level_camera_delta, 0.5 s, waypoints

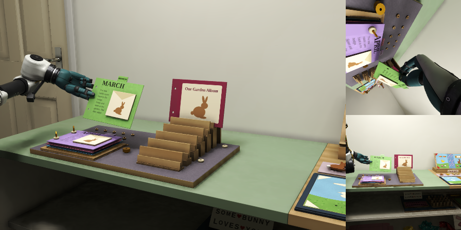R -273 218 1262, 82 15 -55, 42 48 77, 0, tips 15 42 124, 24 53 125, 7 53 125, -10 42 56, -22 42 51. Base. Camera 400, 0 23 97, 100 1 0

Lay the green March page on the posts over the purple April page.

R447531497440498533500t504527487i496487494m498486492r500500500l501499500 B500500500
